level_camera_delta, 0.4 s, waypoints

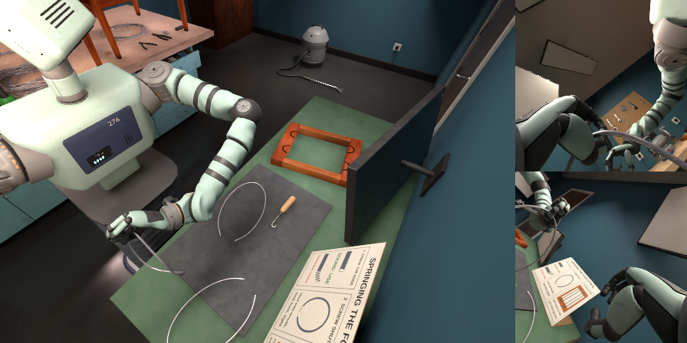R -370 551 27, 67 74 5, 74 -67 6, 13, tips 15 22 91, 14 57 91, 5 37 62. L -306 492 224, -74 31 -60, 24 95 19, 0, tips 14 -34 90, 17 -40 91, 5 -38 53. Base. Camera 834, 1 76 66, 100 -1 0

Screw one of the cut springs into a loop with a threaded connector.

R489511491500509500501t500499500i500500500m500500499 L484573495511490488500t504477482i505520479m500500500 B500500500
